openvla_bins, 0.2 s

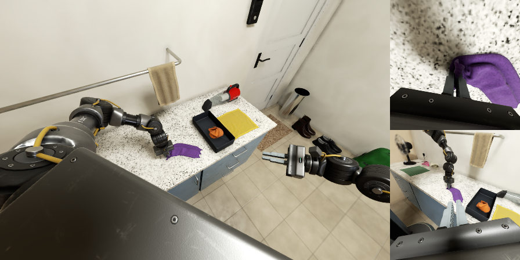R 286 105 526, -85 -10 52, 31 -89 33, 7. L -183 164 855, 3 60 80, 91 -35 22, 6. Base. Head 25 52. Camera 1044, 0 -62 -79

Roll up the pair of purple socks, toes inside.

128 127 129 117 126 134 20 129 125 125 128 129 127 13 128 128 128 128 128
